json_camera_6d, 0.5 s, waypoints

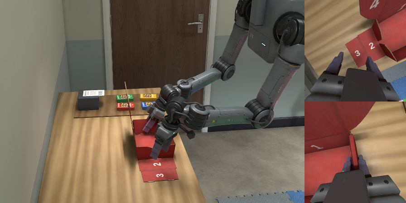R -31 127 1881, -54 79 29, -13 -42 90, 23. L 29 197 1534, -30 84 45, 52 -25 82, 71. Base. Camera 948, 1 -91 -42
{"right": {"position": [-0.031, 0.127, 1.881], "rotation": [-0.834, -0.444, -0.327, -0.131, -0.417, 0.899], "gripper": 0.023}, "left": {"position": [0.029, 0.197, 1.534], "rotation": [-0.799, -0.482, 0.359, 0.520, -0.254, 0.816], "gripper": 0.071}, "base": [0.000, 0.000, 0.000]}

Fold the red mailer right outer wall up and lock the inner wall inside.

{"right": {"position": [-0.031, 0.127, 1.881], "rotation": [-0.836, -0.438, -0.330, -0.127, -0.431, 0.894], "gripper": 0.015}, "left": {"position": [0.025, 0.184, 1.580], "rotation": [-0.588, -0.464, 0.663, 0.789, -0.147, 0.597], "gripper": 0.071}, "base": [0.000, 0.001, 0.000]}
